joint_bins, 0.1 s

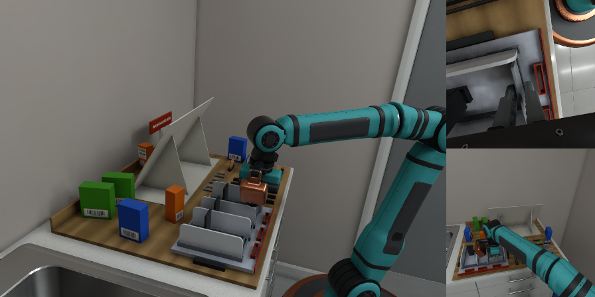R joints -12 -20 117 0 84 -61, 442 79 63, 0 0 -100, -96 29 0, 13. Base. Camera 560 901 554, -1 -93 -36, -100 -1 6

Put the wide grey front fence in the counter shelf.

128 128 127 128 128 128 39 128 128 128
